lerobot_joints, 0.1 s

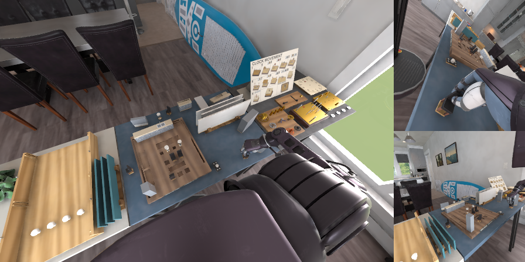R joints -25 50 9 76 102 -67 -104, 254 -396 63, 3 6 -100, 41 91 6, 1, tips 12 31 104, 20 45 106, 5 46 105, -8 34 53, -18 33 48. Torso joints 800. Base. Head -25 58. Camera 112 -33 747, 48 -22 -85, -42 -91 0
{"j1.pos": -25.3, "j2.pos": 50.2, "j3.pos": 9.3, "j4.pos": 76.1, "j5.pos": 101.9, "j6.pos": -66.7, "j7.pos": -103.6, "grip.pos": 2, "thumb_x.pos": 12.4, "thumb_y.pos": 31.2, "thumb_z.pos": 103.8, "index_x.pos": 20.1, "index_y.pos": 44.7, "index_z.pos": 105.8, "middle_x.pos": 4.9, "middle_y.pos": 46.0, "middle_z.pos": 105.0, "ring_x.pos": -8.5, "ring_y.pos": 33.7, "ring_z.pos": 53.3, "little_x.pos": -17.5, "little_y.pos": 32.6, "little_z.pos": 47.7, "t1.pos": 800.3, "forward.pos": 0.0, "left.pos": 0.0, "turn_left.pos": 0.0, "pan.pos": -24.9, "tilt.pos": 58.0}

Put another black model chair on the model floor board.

{"j1.pos": -28.9, "j2.pos": 52.8, "j3.pos": 11.7, "j4.pos": 82.9, "j5.pos": 102.4, "j6.pos": -67.6, "j7.pos": -100.3, "grip.pos": 0, "thumb_x.pos": 14.4, "thumb_y.pos": 42.2, "thumb_z.pos": 99.8, "index_x.pos": 18.1, "index_y.pos": 38.7, "index_z.pos": 102.8, "middle_x.pos": 4.9, "middle_y.pos": 40.0, "middle_z.pos": 102.0, "ring_x.pos": -8.5, "ring_y.pos": 33.7, "ring_z.pos": 51.7, "little_x.pos": -16.9, "little_y.pos": 32.9, "little_z.pos": 46.1, "t1.pos": 800.4, "forward.pos": 0.1, "left.pos": 0.0, "turn_left.pos": 0.0, "pan.pos": -24.8, "tilt.pos": 58.0}
